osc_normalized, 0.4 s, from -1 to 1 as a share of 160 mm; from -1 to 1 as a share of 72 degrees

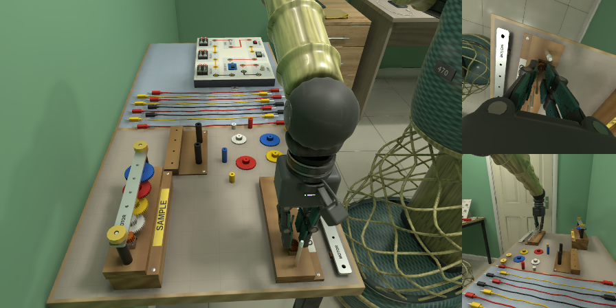R 653 289 65, 0 0 -100, 99 -13 0, 16. Camera 817 577 499, -14 -75 -65, -98 18 1

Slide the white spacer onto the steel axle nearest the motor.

[0.001, -0.001, 0.055, 0.000, 0.000, 0.000, 0.71]
